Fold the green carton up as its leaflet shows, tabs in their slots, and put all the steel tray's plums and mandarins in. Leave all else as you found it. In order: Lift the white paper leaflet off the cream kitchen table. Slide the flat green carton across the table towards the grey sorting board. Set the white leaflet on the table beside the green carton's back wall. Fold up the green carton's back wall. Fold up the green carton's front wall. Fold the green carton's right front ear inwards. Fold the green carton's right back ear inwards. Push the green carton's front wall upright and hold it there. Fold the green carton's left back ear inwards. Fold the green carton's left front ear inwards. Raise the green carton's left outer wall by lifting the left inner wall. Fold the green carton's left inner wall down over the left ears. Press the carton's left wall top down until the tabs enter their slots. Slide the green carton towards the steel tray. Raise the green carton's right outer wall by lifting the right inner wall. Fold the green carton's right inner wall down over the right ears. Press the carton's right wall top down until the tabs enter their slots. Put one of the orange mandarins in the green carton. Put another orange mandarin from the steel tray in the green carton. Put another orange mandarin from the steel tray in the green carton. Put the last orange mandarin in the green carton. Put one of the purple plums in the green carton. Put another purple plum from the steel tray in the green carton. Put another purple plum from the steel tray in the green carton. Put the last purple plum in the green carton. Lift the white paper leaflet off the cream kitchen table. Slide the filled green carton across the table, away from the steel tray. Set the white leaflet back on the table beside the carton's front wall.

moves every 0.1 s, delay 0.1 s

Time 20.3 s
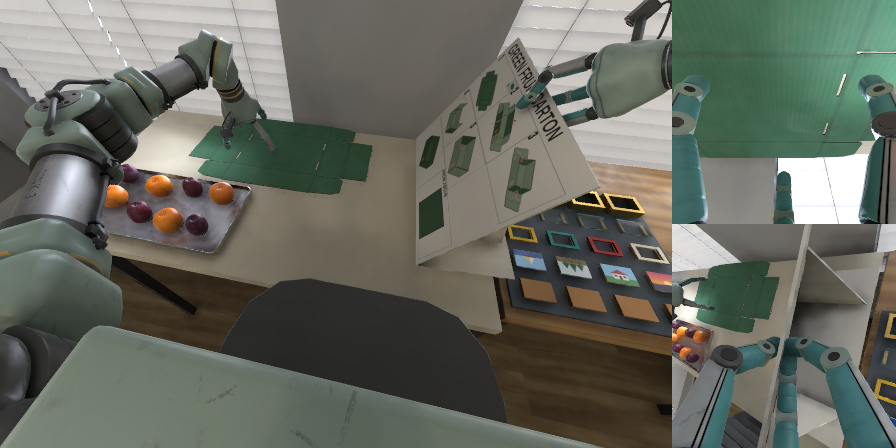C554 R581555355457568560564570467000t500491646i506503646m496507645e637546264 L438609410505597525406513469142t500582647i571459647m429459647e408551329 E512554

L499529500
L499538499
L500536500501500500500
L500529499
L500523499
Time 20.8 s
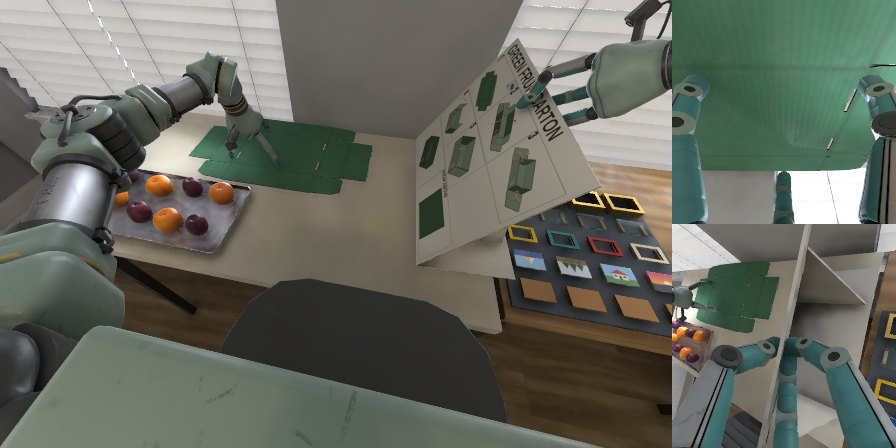C554 R581555355457568560564570467000t500491646i506503646m496507645e637546264 L438619410505596526406513469142t500582647i571459647m429459647e409557329 E512554

L500514498
hold
L499510498
hold
Lt500498501
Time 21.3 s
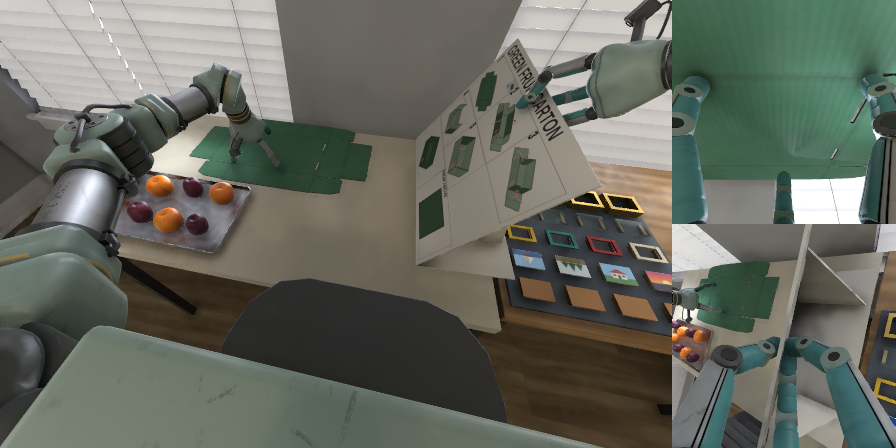C553 R581555355457567560564570468000t500491646i506503646m496507645e637546265 L438623411505596526406513469142t500583646i570458647m429459647e410559330 E512554

L499509498501500499500i501502500
L508509496
L524510493t500497501
L541510490500500500500
L554510488t500495502
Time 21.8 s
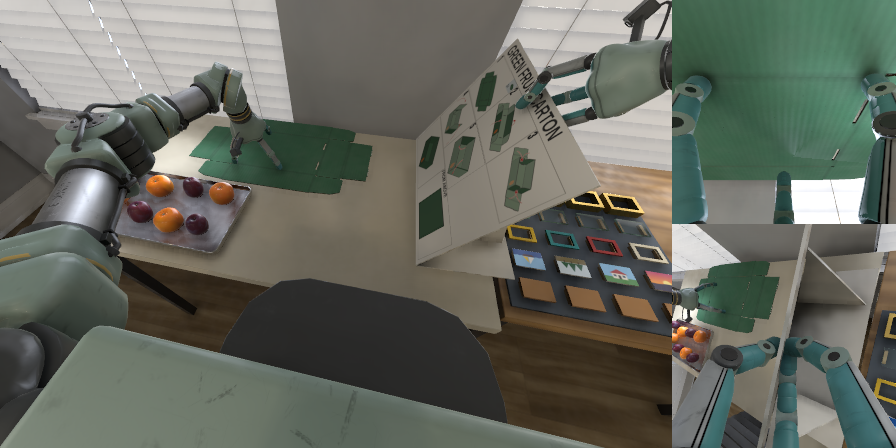C553 R581555355457567560564570468000t500491646i506503646m496507645e637546265 L442623411506596526406514469142t500585645i569460647m429459647e412560331 E512554

L558510487500499501500i503500499
R500499500 L559510487500499501500t500493502i503499499
L559510487t500493503
L559510487500499501500t500492503i503498499
L559509487t500492503
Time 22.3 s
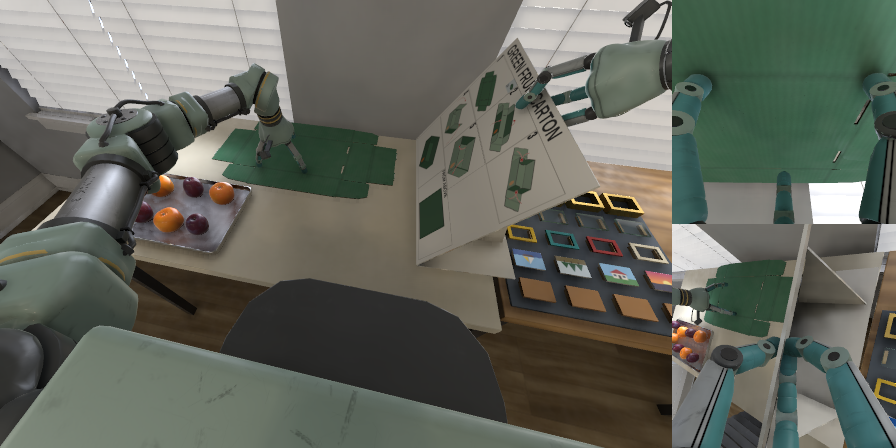C553 R581555355457567560564570468000t500491646i506503646m496507645e637546265 L461623407505597524406512469142t500585645i571461647m429459647e420560334 E512554

L559510487t500491503
L558509486500500500500i502498499
L558510485500500500500t500491503i502498500
L557510482499499500500i502497500
L555510478498499500500t500491504
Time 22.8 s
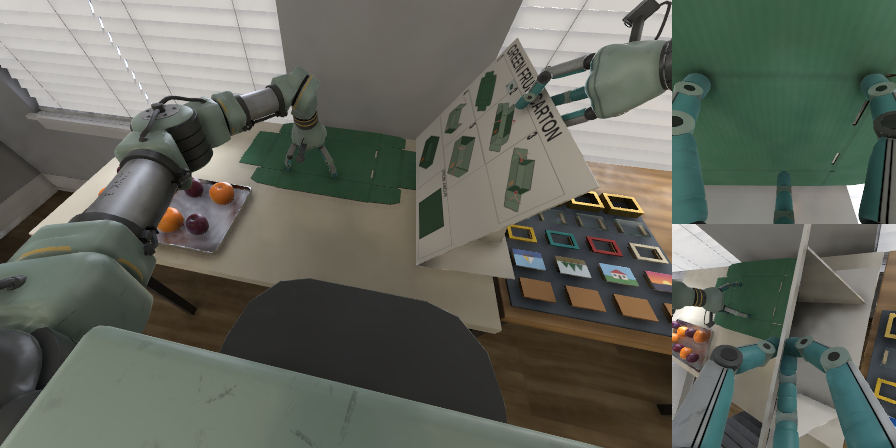C553 R581555355457567560564570468000t500491646i506503646m496507645e637546265 L486623402504598521406511469142t500583646i572460647m429459647e438560338 E512554

L553510474497499501500t500491503i501497499
L551511469496499501500
L549511466496500501500t500491503
L548511464496500500500i501499499
L540510468496500500500
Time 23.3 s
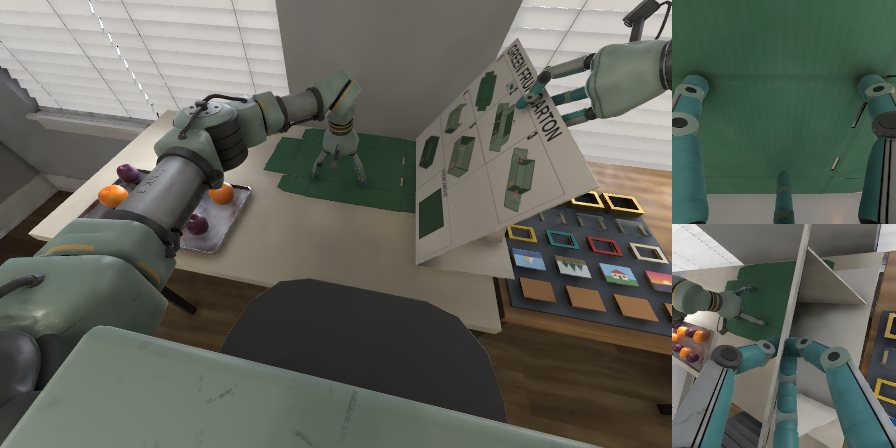C553 R581555355457567560564570468000t500491646i506503646m496507645e637546265 L504624394502599515406507468142t500582647i571457647m429459647e450559338 E512554

L526510478i501500499
Li502501499
hold
hold
L498509477501499499500i502502500
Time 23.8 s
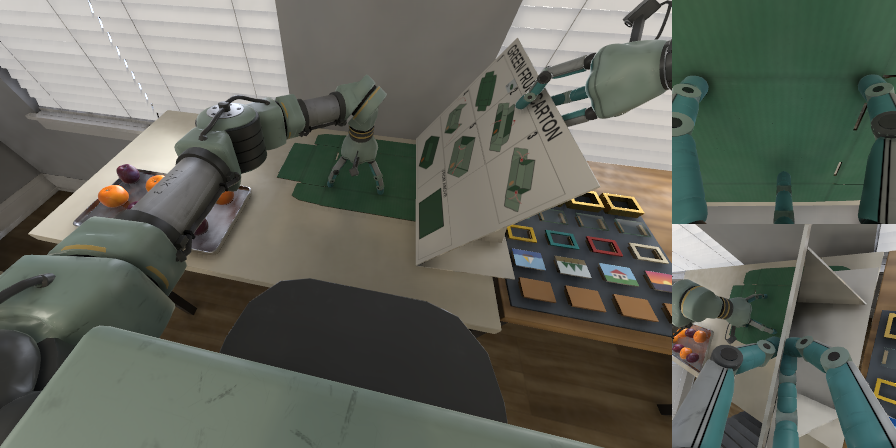C553 R581555355457567560564570468000t500491646i506503646m496507645e637546265 L514625387501599511405505468142t500582647i571457646m429459647e457559338 E512554

L495509459500499499500
L490509444499499499500
L487510438498499499500
L486510436497499499500t500494502i500504501e466509499
L486510435497499499500i499504501
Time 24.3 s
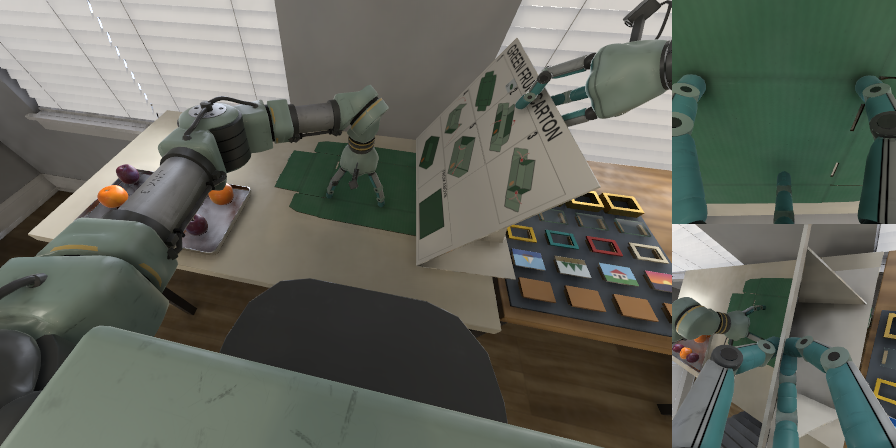C553 R581555355457567560564570468000t500491646i506503646m496507645e637546265 L512625371500600509405503468142t500579648i573457645m429459647e446560338 E512554

L486510435497499499500t500496501
L486510435497499498500i498505502
L486510435497499498500t500497501i498506502
L486509436497499499500i497506502
L486509436497499499500t500497501i497506502e485530493
